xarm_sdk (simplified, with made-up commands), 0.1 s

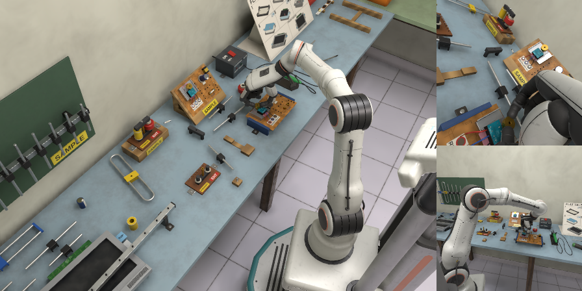R 434 -429 58, 0 1 -100, 98 21 0, 4, tips 24 47 154, 26 84 156, 9 61 95, -14 57 86, -30 57 77. Base. Camera 248 737 1257, 18 -60 -78, -96 -29 1
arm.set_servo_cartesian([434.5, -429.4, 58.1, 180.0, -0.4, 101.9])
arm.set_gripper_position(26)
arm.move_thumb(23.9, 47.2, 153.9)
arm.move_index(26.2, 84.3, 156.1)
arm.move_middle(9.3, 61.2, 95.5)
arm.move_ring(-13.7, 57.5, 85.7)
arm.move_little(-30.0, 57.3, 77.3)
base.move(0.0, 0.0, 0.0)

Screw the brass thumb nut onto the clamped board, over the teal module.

arm.set_servo_cartesian([433.9, -429.8, 58.4, 180.1, -0.2, 90.8])
arm.set_gripper_position(0)
arm.move_thumb(27.6, 72.9, 140.2)
arm.move_index(30.9, 58.3, 140.3)
arm.move_middle(9.3, 61.2, 91.4)
arm.move_ring(-14.2, 58.4, 81.7)
arm.move_little(-30.0, 58.3, 74.3)
base.move(0.0, 0.1, 0.0)
